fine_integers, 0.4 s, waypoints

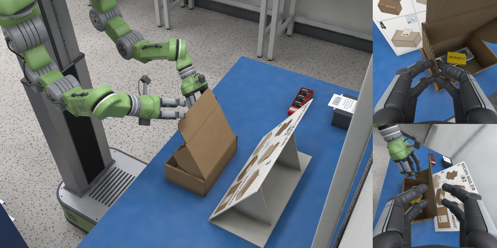R 640 -147 310, 42 74 -53, 84 -10 53, 28, tips 18 -22 146, 18 22 146, -18 22 147, -18 -22 147. L 638 28 147, 65 -28 -71, -39 -92 0, 0, tips 19 7 146, 18 -9 146, -18 -4 146, -18 7 146. Base. Camera 1199 -897 1180, -41 58 -71, 84 53 -5
63973,-14732,31005,-16850,-19786,-14215,2819,1836,-2202,14643,1842,2217,14643,-1842,2177,14677,-1842,-2176,14677,63776,2805,14669,27181,-5578,11136,0,1871,675,14613,1842,-891,14569,-1842,-395,14575,-1842,692,14588,0,0,0

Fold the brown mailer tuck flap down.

64962,-13457,29653,-16905,-19582,-13703,2847,1833,-2157,14624,1842,2230,14620,-1842,2226,14702,-1842,-2223,14703,63799,2638,14377,27170,-5671,11027,0,1771,-827,13713,2042,1103,13685,-1842,1705,13375,-1842,-1416,13485,6,-2,-1
